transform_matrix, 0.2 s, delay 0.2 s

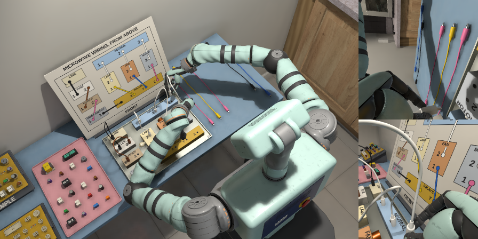R 593 9 116, -39 52 -76, 82 57 -3, 2, tips 13 29 104, 13 49 105, 5 38 54. L 508 13 119, 65 3 -76, -10 99 -5, 1, tips 13 -29 104, 13 -49 105, 6 -38 53. Base. Camera -100 360 1289, 42 -23 -88, -57 -82 -6
right matrix: -0.418 0.819 -0.393 0.593 0.631 0.573 0.523 0.009 0.654 -0.029 -0.756 0.116; gripper: 0.002; thumb: 0.013 0.029 0.104; index: 0.013 0.049 0.105; middle: 0.005 0.038 0.054
left matrix: -0.749 -0.104 0.654 0.508 -0.112 0.993 0.029 0.013 -0.653 -0.051 -0.756 0.119; gripper: 0.001; thumb: 0.013 -0.029 0.104; index: 0.013 -0.049 0.105; middle: 0.006 -0.038 0.053
base: 0.000 0.000 0.000

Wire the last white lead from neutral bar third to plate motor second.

right matrix: -0.425 0.819 -0.385 0.595 0.633 0.573 0.520 0.006 0.647 -0.023 -0.762 0.070; gripper: 0.000; thumb: 0.014 0.035 0.102; index: 0.014 0.042 0.103
left matrix: -0.749 -0.103 0.655 0.510 -0.111 0.993 0.029 0.009 -0.653 -0.051 -0.755 0.074; gripper: 0.000; thumb: 0.015 -0.039 0.101; index: 0.015 -0.039 0.101
